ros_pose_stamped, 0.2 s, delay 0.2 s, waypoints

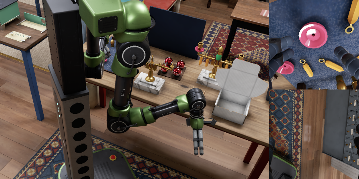R 343 -412 160, -17 -61 -77, -51 -62 60, 126, tips 0 -75 146, 12 74 147, -12 74 147. L 239 549 70, 18 6 -98, -31 95 0, 66, tips 0 42 145, 12 -41 146, -12 -41 147. Base. Camera -312 -1025 1221, 34 67 -66, 91 -41 5
right_pose: {position: {x: 0.3433, y: -0.4117, z: 0.1598}, orientation: {x: 0.899, y: -0.279, z: 0.010, w: 0.336}}
right_gripper: {position: 0.1261}
right_thumb: {thumb_x: 0.0000, thumb_y: -0.0749, thumb_z: 0.1456}
right_index: {index_x: 0.0115, index_y: 0.0737, index_z: 0.1467}
right_middle: {middle_x: -0.0115, middle_y: 0.0737, middle_z: 0.1467}
left_pose: {position: {x: 0.2389, y: 0.5494, z: 0.0701}, orientation: {x: -0.157, y: 0.983, z: 0.016, w: 0.096}}
left_gripper: {position: 0.0659}
left_thumb: {thumb_x: 0.0000, thumb_y: 0.0421, thumb_z: 0.1453}
left_index: {index_x: 0.0115, index_y: -0.0412, index_z: 0.1464}
left_middle: {middle_x: -0.0115, middle_y: -0.0408, middle_z: 0.1468}
base: {forward: 0.0000, left: 0.0000, turn_left: 0.000}

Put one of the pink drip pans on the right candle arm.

right_pose: {position: {x: 0.3435, y: -0.4121, z: 0.1595}, orientation: {x: 0.901, y: -0.275, z: 0.013, w: 0.334}}
right_thumb: {thumb_x: 0.0000, thumb_y: -0.0748, thumb_z: 0.1456}
right_index: {index_x: 0.0115, index_y: 0.0736, index_z: 0.1468}
right_middle: {middle_x: -0.0115, middle_y: 0.0736, middle_z: 0.1468}
left_pose: {position: {x: 0.2384, y: 0.5483, z: 0.0561}, orientation: {x: -0.157, y: 0.983, z: 0.016, w: 0.096}}
left_gripper: {position: 0.0656}
left_thumb: {thumb_x: 0.0000, thumb_y: 0.0423, thumb_z: 0.1453}
left_index: {index_x: 0.0115, index_y: -0.0415, index_z: 0.1464}
left_middle: {middle_x: -0.0115, middle_y: -0.0411, middle_z: 0.1468}
base: {forward: -0.0004, left: 0.0006, turn_left: 0.001}
